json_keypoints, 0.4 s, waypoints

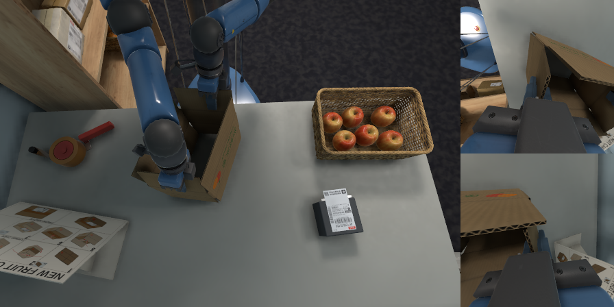R 675 -51 228, 25 -5 -97, 95 -19 25, 8. L 426 35 227, 24 -4 -97, 95 -18 24, 8. Base. Camera 792 98 879, -30 -2 -95, 3 100 -3
{"right": {"points": [644.9, -44.9, 344.3, 661.6, -48.8, 224.8, 687.7, -53.9, 231.8]}, "left": {"points": [397.8, 39.4, 343.7, 439.5, 32.3, 230.6, 413.3, 37.4, 223.9]}, "base": [0.0, 0.0, 0.000]}

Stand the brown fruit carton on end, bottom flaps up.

{"right": {"points": [648.5, -21.8, 333.0, 667.0, -24.3, 213.8, 692.0, -27.5, 220.6]}, "left": {"points": [387.6, 11.8, 333.2, 430.9, 6.0, 220.7, 405.6, 9.4, 213.8]}, "base": [0.2, -0.1, 0.000]}
